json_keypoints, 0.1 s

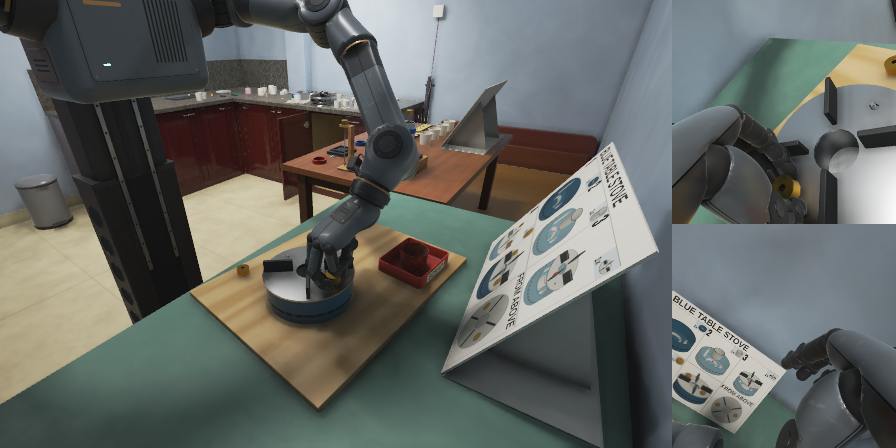R 597 69 558, 0 0 -100, 100 0 0, 96, tips 17 -13 122, 29 106 124, 6 107 125, -18 107 121. L 561 -14 84, 0 1 -100, 34 94 1, 19, tips 18 -28 123, 25 -64 125, 6 -65 124, -13 -42 57. Camera 823 -386 424, -50 73 -47, 83 56 -1
{"right": {"points": [597.5, 68.5, 677.9, 539.5, 68.5, 557.9, 655.5, 68.5, 557.9], "thumb": [16.8, -12.7, 121.9], "index": [29.1, 105.9, 123.5], "middle": [5.6, 107.0, 124.6], "ring": [-18.0, 106.8, 121.1]}, "left": {"points": [560.4, -15.2, 204.3, 567.2, 4.2, 84.5, 553.8, -32.7, 84.1], "thumb": [18.2, -28.4, 123.2], "index": [25.0, -63.8, 124.8], "middle": [5.6, -64.5, 124.5], "ring": [-13.5, -42.0, 57.2]}}

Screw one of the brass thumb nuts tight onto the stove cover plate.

{"right": {"points": [598.1, 69.1, 677.6, 540.2, 69.1, 557.6, 656.2, 69.1, 557.6]}, "left": {"points": [563.0, -15.2, 203.8, 570.6, 6.1, 84.0, 556.3, -34.4, 83.6], "thumb": [18.2, -25.5, 123.1], "index": [25.0, -66.4, 124.8], "middle": [5.6, -67.0, 124.5], "ring": [-13.5, -42.4, 57.0]}}
